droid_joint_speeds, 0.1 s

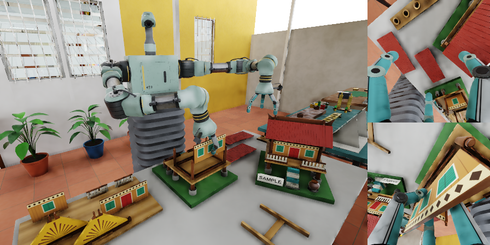R joints 74 7 -76 76 -131 97 24, 540 80 175, 1 30 -95, -98 -20 -7, 2, tips 0 -11 146, 4 5 145, -7 5 145. L joints 91 80 -87 102 -128 116 -4, 406 499 262, 0 0 -100, 98 21 0, 134, tips 0 75 147, 65 -38 147, -65 -37 147. Torso joints 431. Base. Camera 1090 -295 530, -86 40 -33, 43 90 -2

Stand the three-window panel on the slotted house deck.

[-0.04, -0.04, -0.05, -0.07, -0.02, -0.02, -0.01, 1.00, 0.000, 0.000, 0.000, 0.000, 0.000, 0.000, 0.000, 0.000, 0.000, 0.00, 0.00, 0.00, 0.00, 0.00, 0.00, 0.00, 0.06, 0.000, 0.000, 0.000, 0.000, 0.000, 0.000, 0.000, 0.000, 0.000, 0.000, 0.000, 0.000, 0.00]
